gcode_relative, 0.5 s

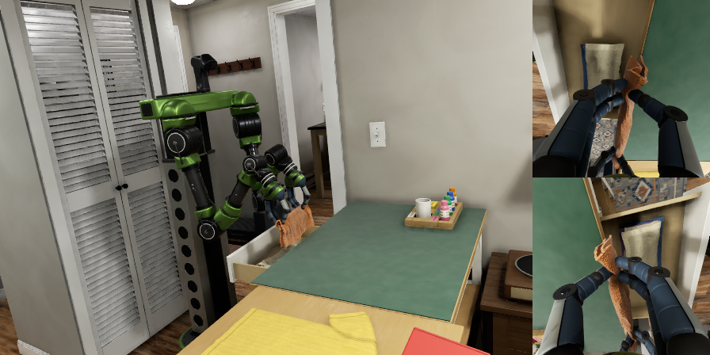R 444 -155 930, 5 -1 -100, -99 11 -5, 1, tips 0 -18 143, 12 0 145, -12 -1 144. L 442 16 932, 5 0 -100, 100 5 5, 0, tips 0 17 143, 12 0 146, -12 0 145. Base. Camera 1269 -1411 1437, -55 81 -22, 83 54 -12

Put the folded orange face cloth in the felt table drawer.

T1 G91 G1 X3.1 Y0.4 Z-32.8 A-0.2 B-2.1 C0.4 S0.0
T2 G91 G1 X2.0 Y0.5 Z-32.8 A0.3 B-2.0 C0.0 S0.0
